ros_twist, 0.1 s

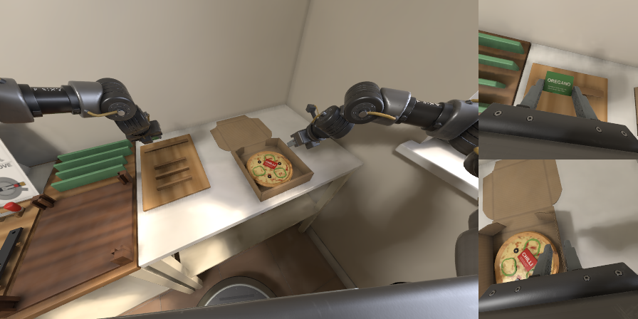R 608 -273 94, 54 19 -82, 34 -94 0, 24. L 695 319 93, 59 20 -79, 32 -95 0, 55. Base. Head -5 47. Camera 131 -7 524, 68 -6 -73, -9 -100 0

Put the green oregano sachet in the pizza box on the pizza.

right_twist: {linear: {x: 0.000, y: 0.000, z: 0.000}, angular: {x: 0.00, y: 0.00, z: 0.00}}
right_gripper: {position: 0.024}
left_twist: {linear: {x: -0.073, y: -0.199, z: 0.054}, angular: {x: 0.00, y: 0.04, z: -0.43}}
left_gripper: {position: 0.053}
cmd_vel: {linear: {x: 0.000, y: 0.000}, angular: {z: 0.00}}
head: {pan: 0.00, tilt: 0.00}
